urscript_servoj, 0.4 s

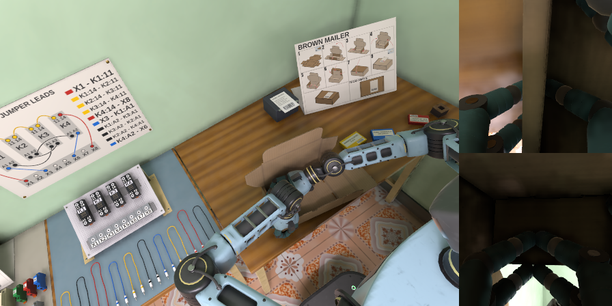R joints 57 39 -85 102 -82 17 49, 463 64 67, 23 89 -40, -97 25 -1, 0, tips 19 -6 131, 19 6 131, -19 4 130, -19 -9 131. L joints 74 35 -95 115 -108 88 -16, 371 97 17, 0 9 -100, -12 -99 -8, 3, tips 19 12 128, 19 -7 128, -19 -5 133, -19 5 133. Torso joints 661. Base. Camera 105 281 888, 59 -18 -79, -50 -85 -18
servoj([0.9871, 0.6867, -1.4899, 1.7851, -1.4319, 0.2892, 0.8605]) # right
rq_move(255) # right
set_thumb([0.019, -0.006, 0.131]) # right
set_index([0.019, 0.006, 0.131]) # right
set_middle([-0.019, 0.004, 0.130]) # right
set_ring([-0.019, -0.009, 0.131]) # right
servoj([1.2918, 0.6186, -1.6526, 2.0089, -1.8913, 1.5352, -0.2760]) # left
rq_move(247) # left
set_thumb([0.019, 0.012, 0.128]) # left
set_index([0.019, -0.007, 0.128]) # left
set_middle([-0.019, -0.005, 0.133]) # left
set_ring([-0.019, 0.005, 0.133]) # left
set_torso([0.661])
set_base([0.000, 0.000, 0.0000])

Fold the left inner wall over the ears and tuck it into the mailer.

servoj([0.9722, 0.6733, -1.4938, 1.7543, -1.4212, 0.3027, 0.8385]) # right
set_thumb([0.019, -0.004, 0.130]) # right
set_index([0.019, 0.002, 0.129]) # right
set_middle([-0.019, 0.001, 0.128]) # right
set_ring([-0.019, -0.005, 0.129]) # right
servoj([1.2876, 0.6156, -1.6552, 1.9965, -1.8862, 1.5325, -0.2864]) # left
rq_move(255) # left
set_thumb([0.019, 0.000, 0.123]) # left
set_index([0.020, 0.014, 0.116]) # left
set_middle([-0.019, 0.030, 0.108]) # left
set_ring([-0.019, -0.030, 0.108]) # left
set_torso([0.659])
set_base([0.000, 0.000, -0.0001])
